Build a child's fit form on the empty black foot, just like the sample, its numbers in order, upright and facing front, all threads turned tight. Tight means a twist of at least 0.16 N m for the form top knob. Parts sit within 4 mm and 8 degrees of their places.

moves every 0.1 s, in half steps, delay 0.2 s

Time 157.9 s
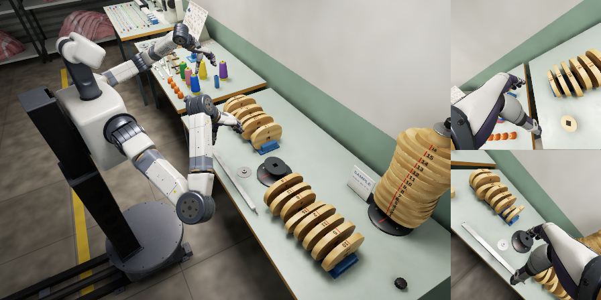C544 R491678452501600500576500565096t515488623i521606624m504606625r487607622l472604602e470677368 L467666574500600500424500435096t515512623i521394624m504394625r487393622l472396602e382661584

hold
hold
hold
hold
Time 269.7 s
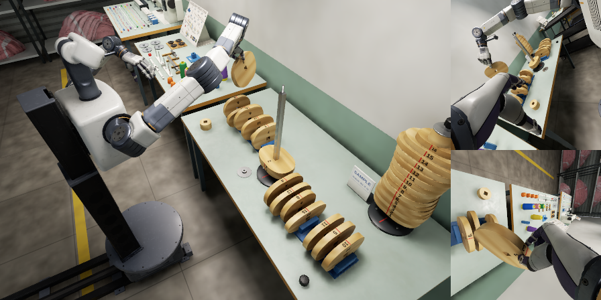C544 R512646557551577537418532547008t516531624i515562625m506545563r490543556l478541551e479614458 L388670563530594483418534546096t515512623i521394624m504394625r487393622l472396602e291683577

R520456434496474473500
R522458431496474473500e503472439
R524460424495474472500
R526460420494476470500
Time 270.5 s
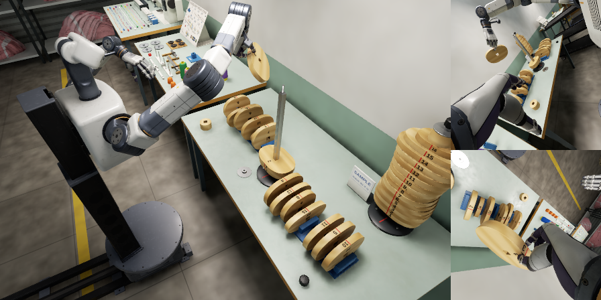C544 R523628525562556554428568513008t517531624i515563625m506545563r490543556l478541551e480606429 L388670563530594483418534546096t515512623i521394624m504394625r487393622l472396602e291683577

R527472397497484468500t499521492e492506403
R527474393497486468500e488512400
R524478392498490467500
R524482392500492466500
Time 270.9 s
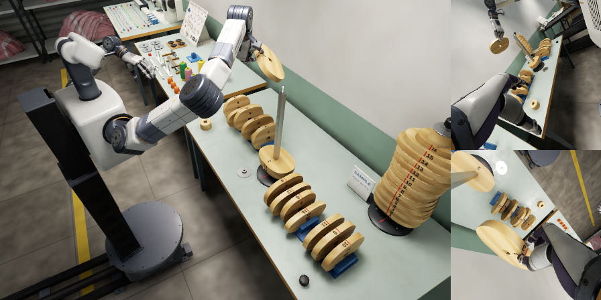C544 R529621503567542561445584503007t517532624i515563625m506545563r490543556l478541551e479608408 L388670563530594483418534546096t515512623i521394624m504394625r487393622l472396602e291683577

R521486392500494466500
R517492392500494466500e490568407
R511500394502496464500e489586409
R507506399503496463500e489598419
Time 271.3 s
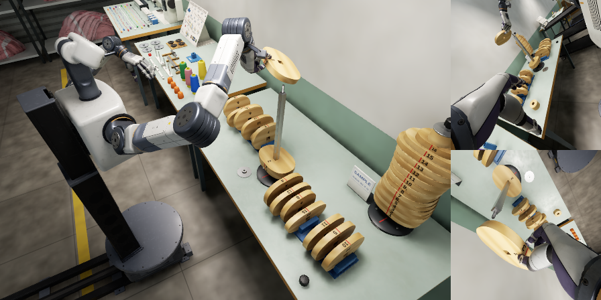C544 R534617479572524565468595500007t516532624i515563625m506545563r490543556l478541551e477619386 L388670563530594483418534546096t515512623i521394624m504394625r487393622l472396602e291683577

R504512416503494466500
R500518441501494470500
R498518470498494477500
R497514490498494484500
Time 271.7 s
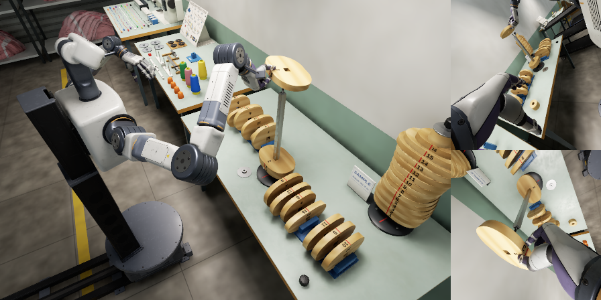C544 R535620461573504569493600501007t516532624i515563625m506545563r490543556l478541551e474638371 L388670563530594483418534546096t515512623i521394624m504394625r487393622l472396602e291683577

R499508498t498520493i504478492
hold
R500498500499500498500
hold
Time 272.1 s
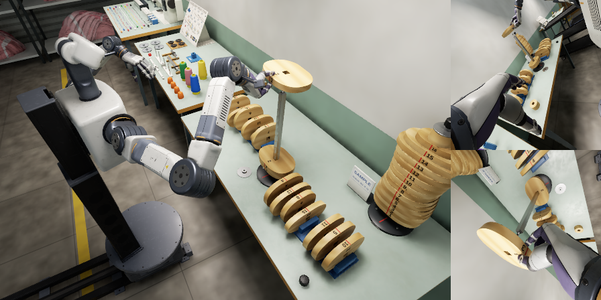C544 R535621460571500571500600500008t515532624i516563625m506545563r490543556l478541551e473643369 L388670563530594483418534546096t515512623i521394624m504394625r487393622l472396602e291683577

hold
hold
hold
hold
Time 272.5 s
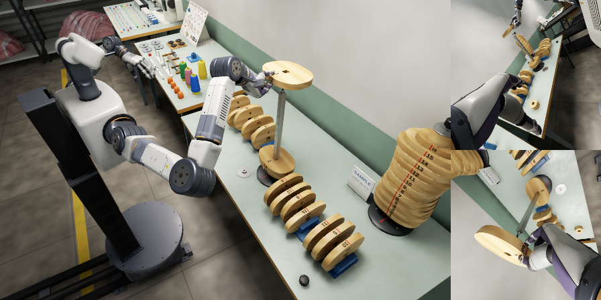C544 R535621460571500571500600500008t514531624i516563625m506545563r490543556l478541551e473642369 L388670563530594483418534546096t515512623i521394624m504394625r487393622l472396602e291683577

hold
hold
hold
R497512500502498499500t501520492
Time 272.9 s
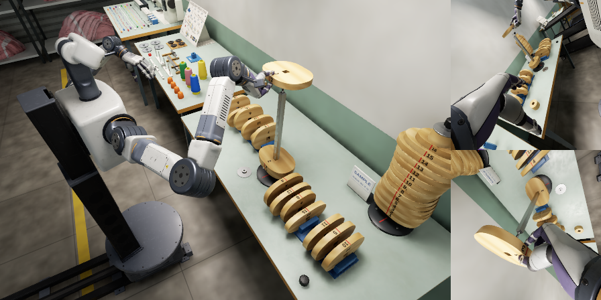C544 R535621460571500571500600500008t514531624i516563625m506545563r490543556l478541551e473642369 L388670563530594483418534546096t515512623i521394624m504394625r487393622l472396602e291683577

R496524498503498500500
R496532498503500500500
R497534500
R498538501502500499500
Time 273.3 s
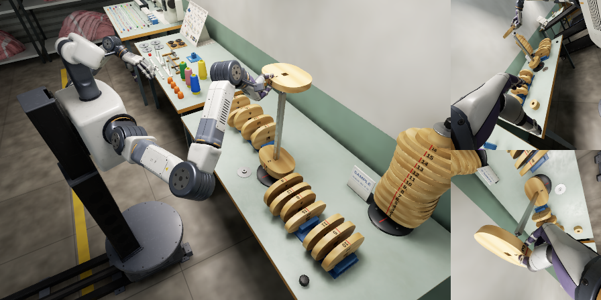C544 R534626460570500571500600501008t514531624i516563625m506545563r490543556l478541551e472646367 L388670563530594483418534546096t515512623i521394624m504394625r487393622l472396602e291683577

R499536498
R499538498
R500536500
R498532501t502520493i503479492
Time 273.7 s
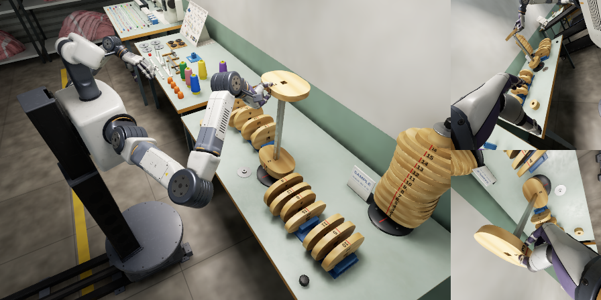C544 R534634460570499571500600502008t515531624i516563625m506545563r490543556l478541551e470651365 L388670563530594483418534546096t515512623i521394624m504394625r487393622l472396602e291683577

R500526500
hold
R499504498
hold
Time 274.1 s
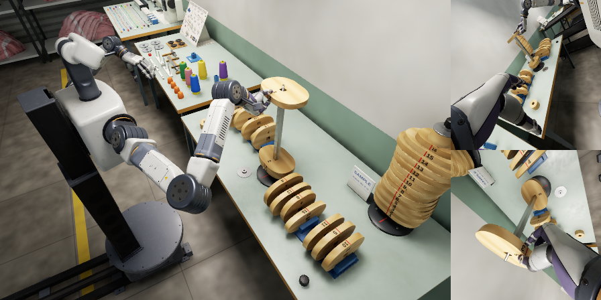C544 R534639460570499571500600502008t516531624i516562625m506545563r490543556l478541551e469654364 L388670563530594483418534546096t515512623i521394624m504394625r487393622l472396602e291683577

hold
hold
R500512500
R500528500
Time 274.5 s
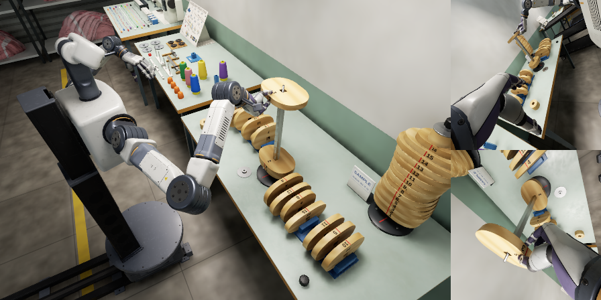C544 R534640460570499571500600502008t516531624i516562625m506545563r490543556l478541551e469654364 L388670563530594483418534546096t515512623i521394624m504394625r487393622l472396602e291683577

R500552500
R500572500
R500592500
R498602501e474540481
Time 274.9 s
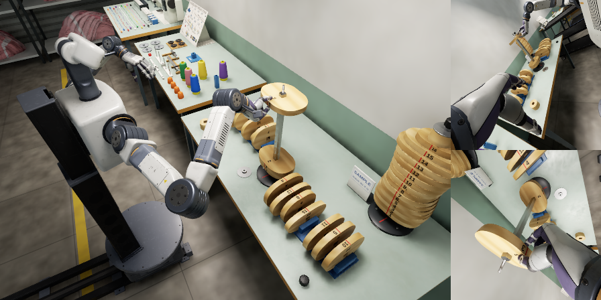C544 R534650460570499571500600502008t516531624i516562625m506545563r490543556l478541551e466659362 L388670563530594483418534546096t515512623i521394624m504394625r487393622l472396602e291683577

R497608500e475536486
R500610500e476520483
R500610500e480502485
R499612498e486494490
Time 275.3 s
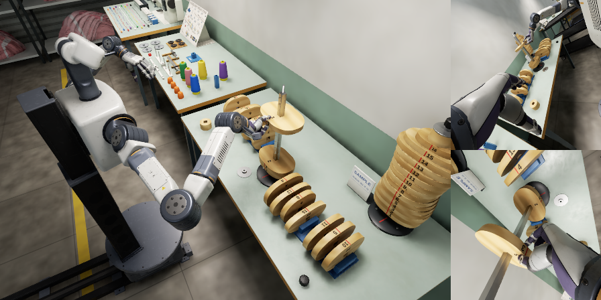C544 R534673460570499571500600502008t516531624i516562625m506545563r490543556l478541551e461665358 L388670563530594483418534546096t515512623i521394624m504394625r487393622l472396602e291683577

R497610500e497482495
R499610498e507478503
R500602500e518480512
R501590502e524480517
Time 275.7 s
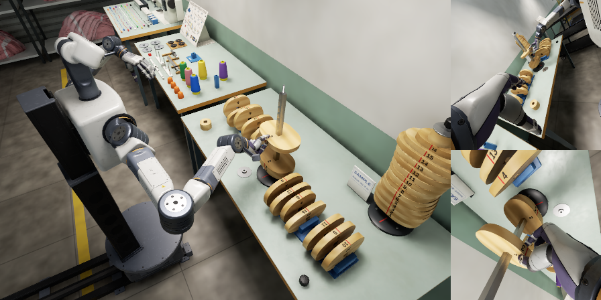C544 R534698460570499571500600502008t516531624i516562625m506545563r490543556l478541551e460662357 L387670563530594483418534546096t515512623i521394624m504394625r487393622l472396602e291683577

R498578501498500501500e526486519
R500558500e523490518
R499542498
R497530500
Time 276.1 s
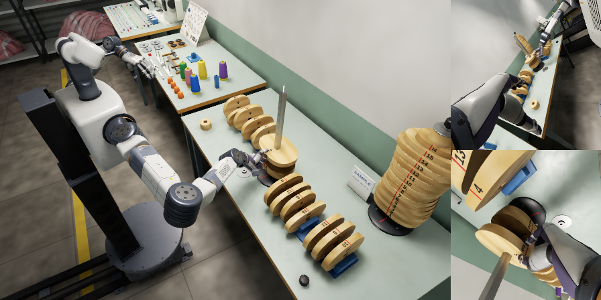C544 R534715460570499571499600501008t516531624i516562625m506545563r490543556l478541551e465659361 L388670563530594483418534546096t515512623i521394624m504394625r487393622l472396602e291683577

R500514500
hold
R500500500
hold
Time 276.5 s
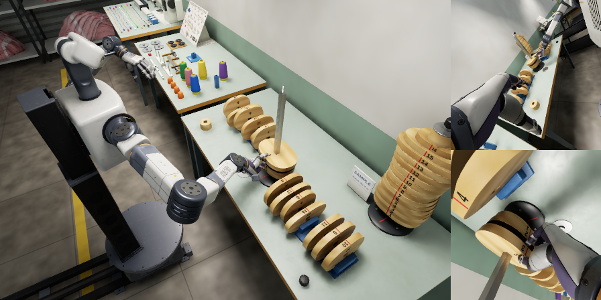C544 R534719460570500571499600501008t516531624i516562625m506545563r490543556l478541551e467658362 L387670563530594483418534546096t515512623i521394624m504394625r487393622l472396602e291683577

hold
Rt500516495i502484495
Rt500506499i501495499
Rt500499500i500501500
Rt500497500i500503500
Rt500496500i500504500
